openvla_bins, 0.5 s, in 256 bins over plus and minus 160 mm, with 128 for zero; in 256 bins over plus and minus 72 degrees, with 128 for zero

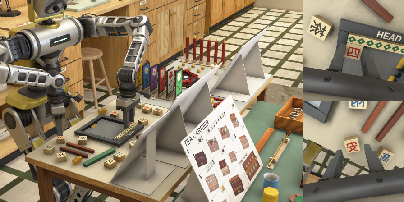R -357 111 1790, 0 91 41, 25 40 -88, 43. L -92 88 1900, 1 92 40, -49 35 -80, 31. Base. Camera 879, 0 -92 -40

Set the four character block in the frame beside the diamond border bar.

128 128 128 128 128 128 99 128 128 128 128 128 128 100 128 128 128
